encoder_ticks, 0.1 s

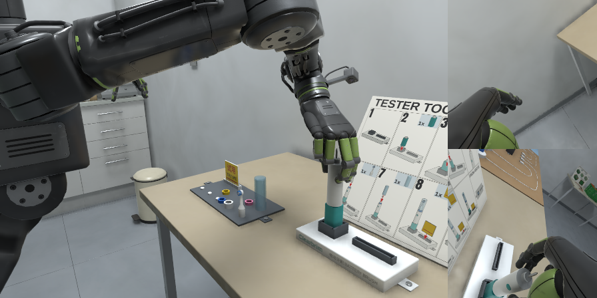R joints 109 39 -121 87 -93 104 -31, 495 -337 157, 0 0 -100, -30 -95 0, 38, tips 15 20 124, 24 73 125, 6 74 125, -10 40 66, -22 39 60. L joints 51 114 -47 118 99 -53 12, 355 470 252, 0 0 -100, -100 0 0, 96, tips 15 12 123, 21 -106 124, 4 -106 125, -13 -107 122, -28 -104 102. Torso joints 425. Base. Camera 17 -721 379, 50 82 -28, 84 -53 -5
3284,2493,671,3036,995,3234,1697,38,15,20,124,24,73,125,6,74,125,-10,40,66,-22,39,60,2630,3347,1518,3393,3177,1448,2187,96,15,12,123,21,-106,124,4,-106,125,-13,-107,122,-28,-104,102,425,0,0,2048

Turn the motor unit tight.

3329,2561,643,3183,861,3137,1507,39,15,20,124,24,74,125,6,74,125,-10,40,66,-21,40,59,2630,3347,1520,3392,3177,1446,2187,96,15,12,123,21,-106,124,4,-106,125,-13,-107,122,-28,-104,102,424,0,0,2048
